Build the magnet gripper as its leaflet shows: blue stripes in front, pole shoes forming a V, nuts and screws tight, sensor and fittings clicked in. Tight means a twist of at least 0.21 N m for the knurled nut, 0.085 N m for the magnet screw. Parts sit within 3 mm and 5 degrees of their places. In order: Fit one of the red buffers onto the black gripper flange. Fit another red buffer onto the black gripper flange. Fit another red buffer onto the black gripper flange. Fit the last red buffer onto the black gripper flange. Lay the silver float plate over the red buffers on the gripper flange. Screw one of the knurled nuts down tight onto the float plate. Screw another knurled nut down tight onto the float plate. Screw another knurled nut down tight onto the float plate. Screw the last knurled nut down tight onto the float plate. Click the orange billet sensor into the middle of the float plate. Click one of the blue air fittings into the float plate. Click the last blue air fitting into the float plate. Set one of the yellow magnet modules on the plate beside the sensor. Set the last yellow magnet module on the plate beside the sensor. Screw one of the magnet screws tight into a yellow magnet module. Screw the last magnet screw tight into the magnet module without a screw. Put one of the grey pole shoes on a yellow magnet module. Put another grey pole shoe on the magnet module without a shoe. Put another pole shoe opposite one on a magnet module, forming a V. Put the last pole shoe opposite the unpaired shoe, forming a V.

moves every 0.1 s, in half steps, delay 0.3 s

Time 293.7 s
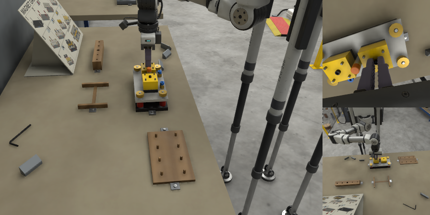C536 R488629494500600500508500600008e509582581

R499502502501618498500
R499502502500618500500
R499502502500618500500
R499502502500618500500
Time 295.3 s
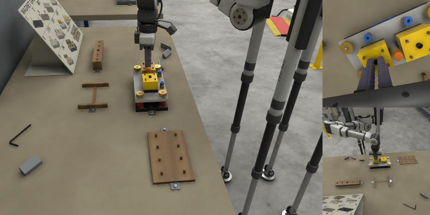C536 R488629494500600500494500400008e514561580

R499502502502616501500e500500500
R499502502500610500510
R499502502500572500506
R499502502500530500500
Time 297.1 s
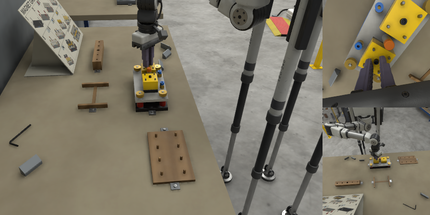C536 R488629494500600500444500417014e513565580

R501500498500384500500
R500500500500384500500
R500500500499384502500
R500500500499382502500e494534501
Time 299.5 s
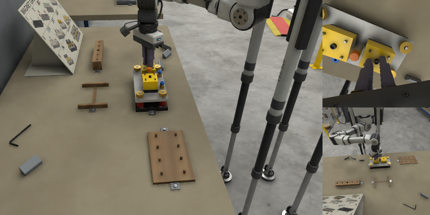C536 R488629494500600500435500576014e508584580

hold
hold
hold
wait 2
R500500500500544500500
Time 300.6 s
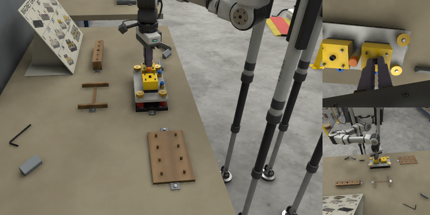C536 R488629494500600500468500595007e508583580

R500500500500614500500
R500500500500614500500
R500502500500614500500
R500502500500614500500
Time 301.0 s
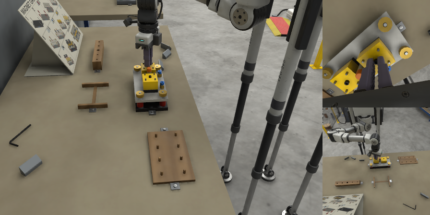C536 R488629494500600500535500594007e509577581

R500502500500612500500
R500502500500612500500e505476497
R500502500500614500500
R500502500500614500500
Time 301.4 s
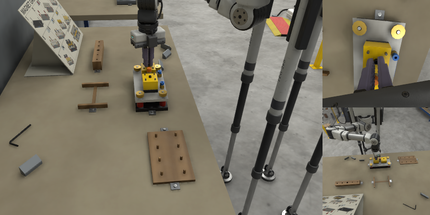C536 R488629494500600500595500532007e511572581

R500502500500614500500
R500502500500614500500
R500502500500614500500e507476495
R500502500500612500500e500500500
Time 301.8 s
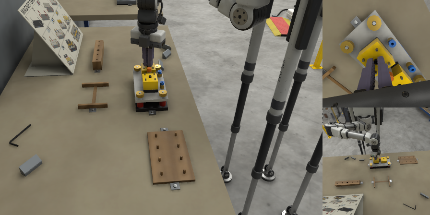C536 R488629494500600500590500456007e512566580

R500502500500612500500e498502499
R501502498500614500500e497506500
R501502498500614500500e497508500
R501502498498614499500
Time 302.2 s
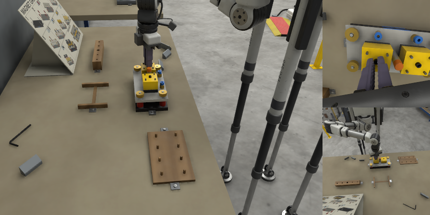C536 R488629494500600500532500405007e513561579

R501502498498612499500e499506502
R500502500500606500500e497508500
R500502500501570498500
R500502500500532500500
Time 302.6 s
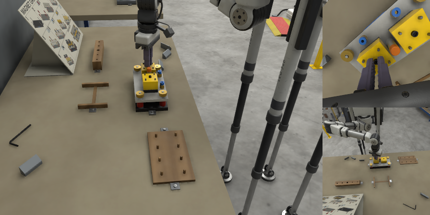C536 R488629494500600500456500410008e513561579

hold
hold
R500502500500500500510
R500502500500500500505
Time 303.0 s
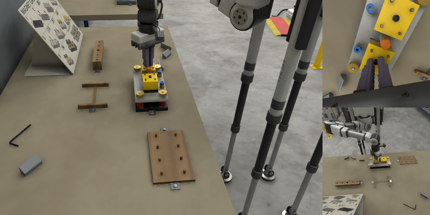C536 R488629494500600500424500435008e513562579

hold
hold
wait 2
R500500500500498500500
hold
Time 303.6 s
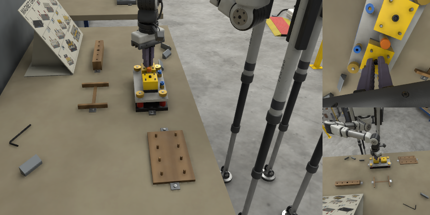C536 R488629494500600500423500436013e513562579

hold
R500486503500500500540
R501472508500498500540
R507468529500486500540
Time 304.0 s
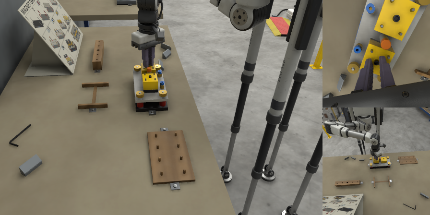C536 R488629494500600500424500435013e513562579

R513478554500474500540
R520488580500458500540
R523496596500446500500
R526506601501440498500
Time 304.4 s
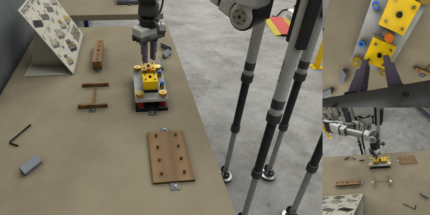C536 R489625497500600500428500431034e516561581

R524514597501442498500e576550572
R522520584500448500500
R519526575500454500500
R517532562500458500500
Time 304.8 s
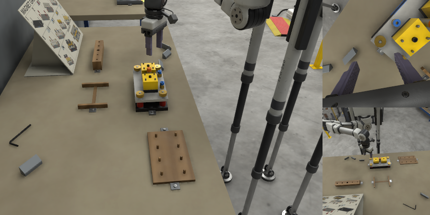C536 R493624514500600500453500412067e529566596

R513538551501462498500
R510546539501466498500
R507550529502470501500
R505546517502478501500
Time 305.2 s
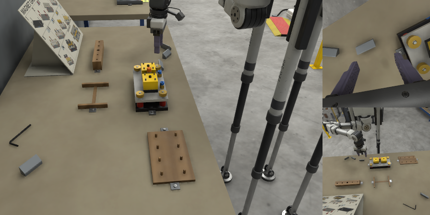C536 R498630530500600499488499401067e543575607

R502538510500488500500
R500524503500496500500
hold
hold
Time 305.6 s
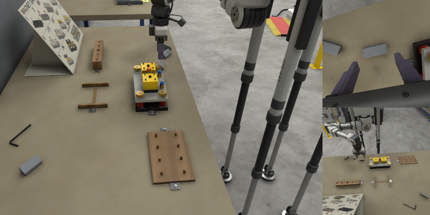C536 R499639535500600500507500400067e549582610

hold
hold
R500520500
R500542500
R500552500
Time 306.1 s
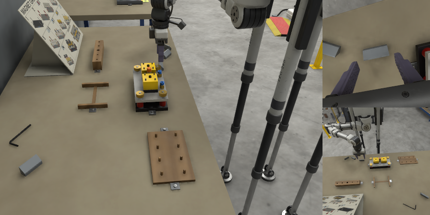C536 R499641536500600500507500400067e549584610

R500546500
R500528500
R500512500
hold
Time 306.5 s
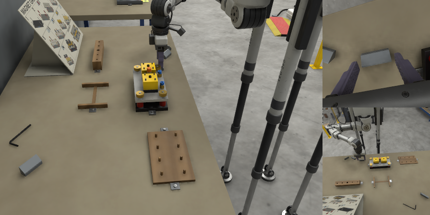C536 R499649536500600500507500400067e549587610

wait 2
R500500500500500500460
R500500500500500500460
R500500500500500500460
hold
R500500500500500500460
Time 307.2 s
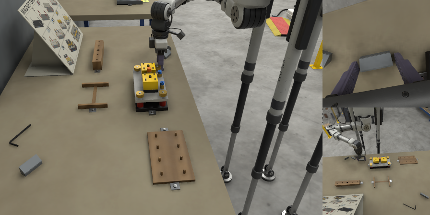C536 R499652536500600500507500400067e549588610

R500500500500500500490
R500500500500500500490
R500500500500500500490
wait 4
R500476500
R500452497e498484499
R499430489
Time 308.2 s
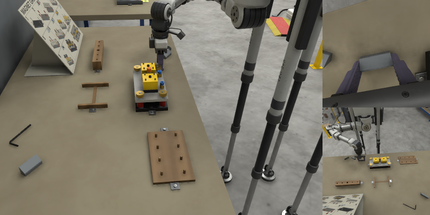C536 R499652536500600500507500400056e549588610

R496422479
R492422468
R490430458500498500500
R487440446
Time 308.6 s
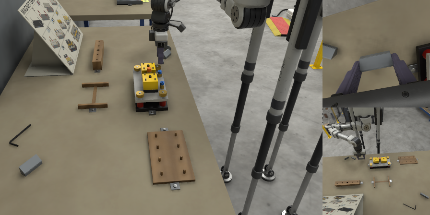C536 R499644535500600500507500400056e549585610

R485446436
R484454425500498500500
R483460417
R479466406
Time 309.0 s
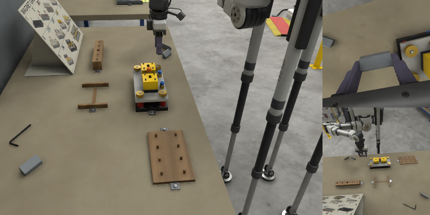C536 R497628525500600500508500400056e540577606

R475472395
R473478381498498499500
R471486374e413482394
R473492375e422490390
